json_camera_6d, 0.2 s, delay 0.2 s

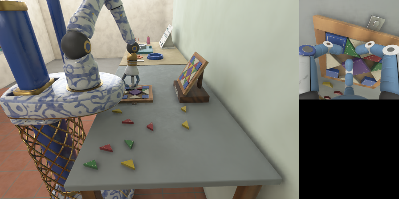R -121 -76 1060, -9 91 41, 96 19 -21, 30, tips 0 -23 132, 20 12 132, -20 12 133. Base. Camera 470, -1 -87 -49
{"arm": {"position": [-0.121, -0.076, 1.060], "rotation": [0.266, -0.372, 0.889, 0.960, 0.190, -0.207], "gripper": 0.030, "thumb": [0.000, -0.023, 0.132], "index": [0.020, 0.012, 0.132], "middle": [-0.020, 0.012, 0.133]}, "base": [0.000, 0.000, 0.000]}

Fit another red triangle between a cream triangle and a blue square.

{"arm": {"position": [-0.114, -0.086, 1.042], "rotation": [0.292, -0.375, 0.880, 0.953, 0.197, -0.232], "gripper": 0.031, "thumb": [0.000, -0.023, 0.132], "index": [0.021, 0.012, 0.132], "middle": [-0.020, 0.012, 0.133]}, "base": [0.000, 0.000, 0.000]}
